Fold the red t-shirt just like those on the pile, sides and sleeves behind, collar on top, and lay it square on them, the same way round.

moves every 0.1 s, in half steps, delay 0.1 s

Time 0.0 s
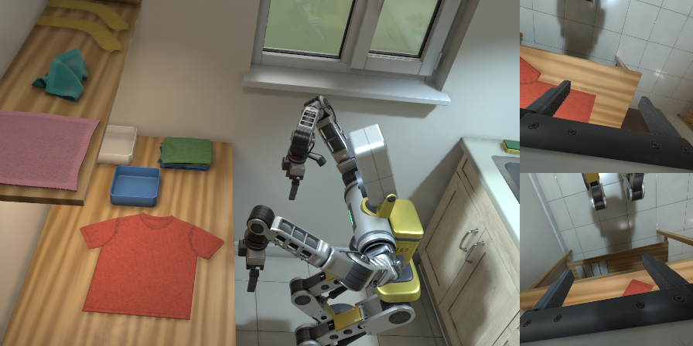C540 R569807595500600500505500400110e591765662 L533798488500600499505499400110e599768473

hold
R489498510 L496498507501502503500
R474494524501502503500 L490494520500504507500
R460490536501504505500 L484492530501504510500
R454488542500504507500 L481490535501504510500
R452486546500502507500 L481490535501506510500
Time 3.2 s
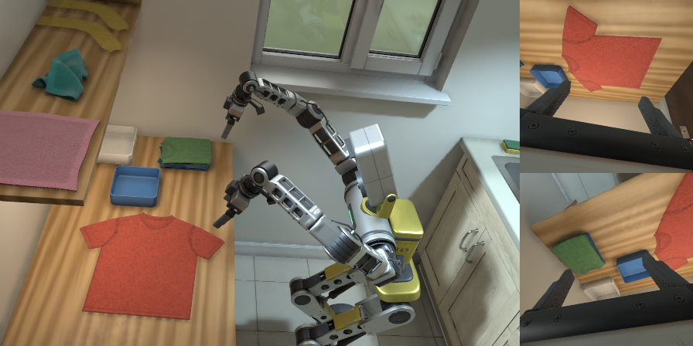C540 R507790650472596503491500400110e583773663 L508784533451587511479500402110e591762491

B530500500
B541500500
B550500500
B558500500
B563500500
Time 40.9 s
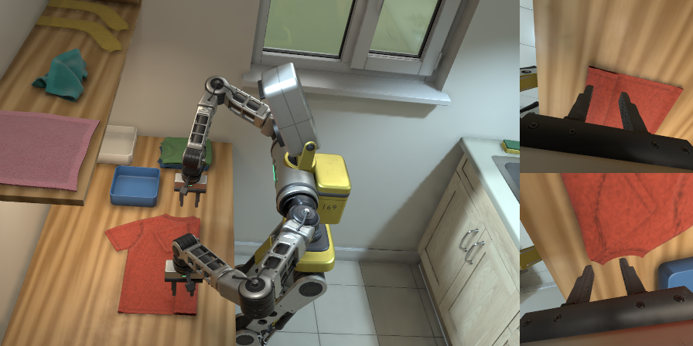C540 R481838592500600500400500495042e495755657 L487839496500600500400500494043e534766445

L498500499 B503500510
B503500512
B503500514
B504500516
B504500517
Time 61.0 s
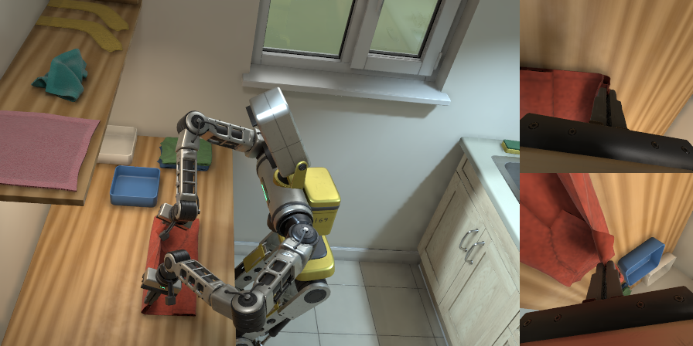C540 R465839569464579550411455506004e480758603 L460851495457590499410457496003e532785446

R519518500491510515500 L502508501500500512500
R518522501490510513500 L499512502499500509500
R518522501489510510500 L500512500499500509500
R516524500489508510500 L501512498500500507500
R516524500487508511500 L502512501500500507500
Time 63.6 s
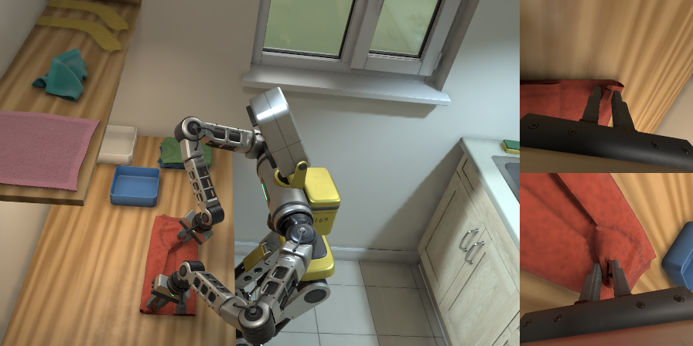C540 R479856568456586525425449542018e477764604 L463857496449586499414449496018e537792444

R523494486489500479504 L527492502502500478504
R522488487489500479500 L525488501503500476500
R520480491489500479507 L522480499501500475508
R514468492487500478500 L515468502500500477500
R509456493487500478506 L511456502500500477506
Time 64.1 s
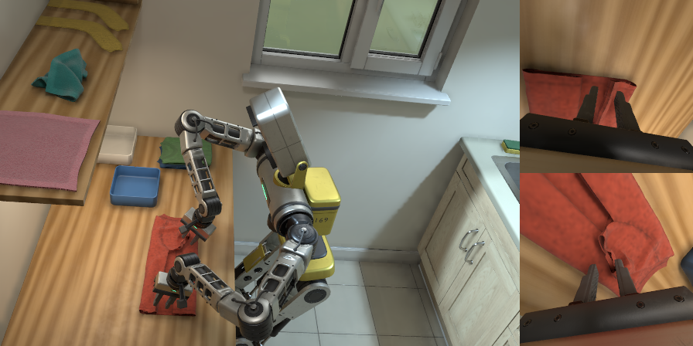C540 R485852564475596514416471547028e476762616 L471853496471596500405471495028e535787445

R501446498489500479500 L503446499501500475500
R497442501489500479500 L497440501503500476500e476464516
R493440503489502479500 L495438501502500478500
R495444504490500482500e510488550 L495442501501500479500
R496464502493500489500e507490527 L497464501499500486500
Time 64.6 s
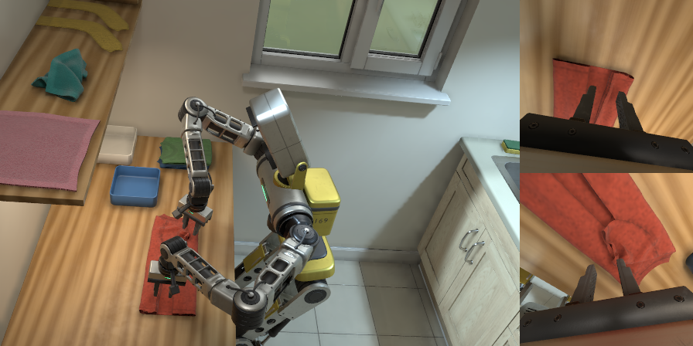C540 R485837564493600504413492549034e478759631 L471838496491600501400491495034e529779448

R500488500498500496503 L498490499500500493503
hold
R500500500500500500500
L500500500
hold
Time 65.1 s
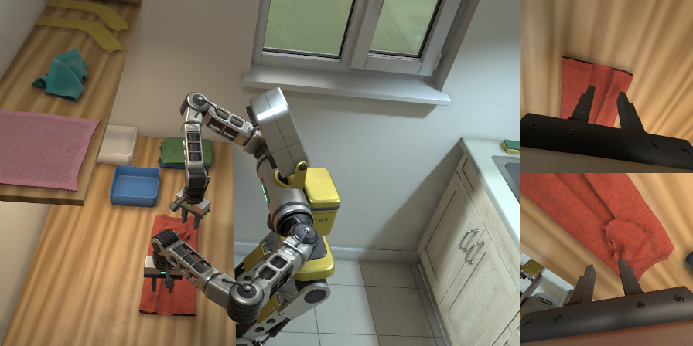C540 R485834564497600502413496549037e478759632 L470836496496600501400496495037e528778449

R500502500 L500500500
hold
hold
R486520512501490503491
R471542525502478508482
R468552530501472510500
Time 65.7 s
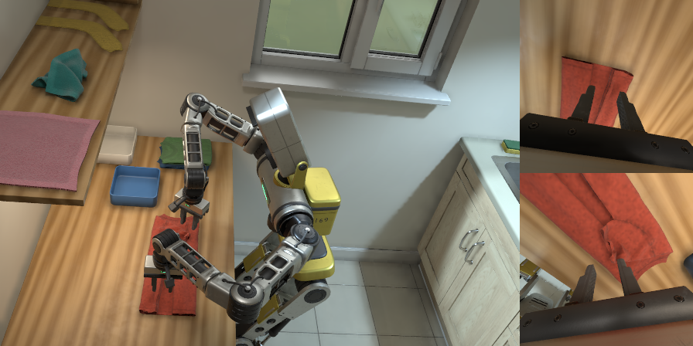C540 R482839567494600502410494542019e478761634 L470836496496600501400496495037e528778449

R471552525499472509491
R473554521499474509500
R475556515501476510490
R477558512500484507500
R483558509e493526496
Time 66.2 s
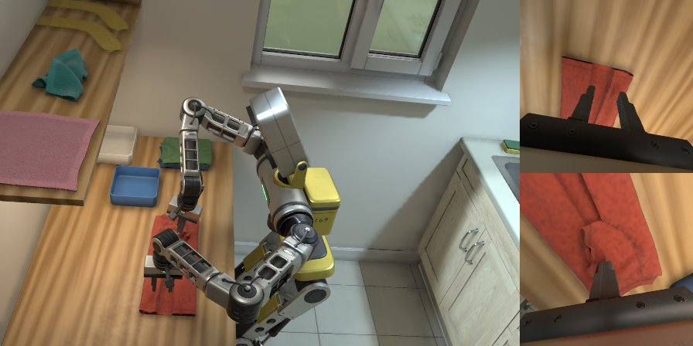C540 R475853572486599500403486522000e476769637 L470836496496600501400496495037e528778449

R499540506
R513518501
R523506500501502498500
R525502501500500496500
R528500500
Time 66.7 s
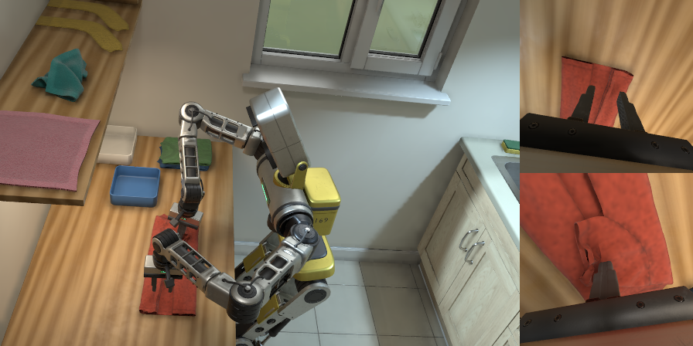C540 R478859573487599500403488521000e476772636 L470836496496600501400496495037e528778449

R528500500499500497500
R529502501500500496500
R527502502
R528502500500500496500
R528500500
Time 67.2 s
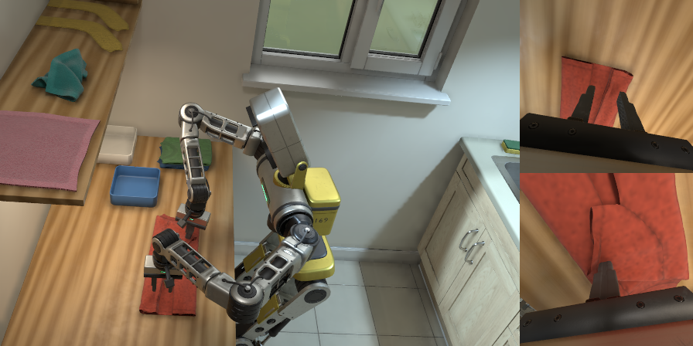C540 R485860573490600500403491521000e475772636 L470836496496600501400496495037e528778449

R529500501500500496500
R529500501500500496500
R528496500500500496500
R523492500500500496500
R519482500500500496500
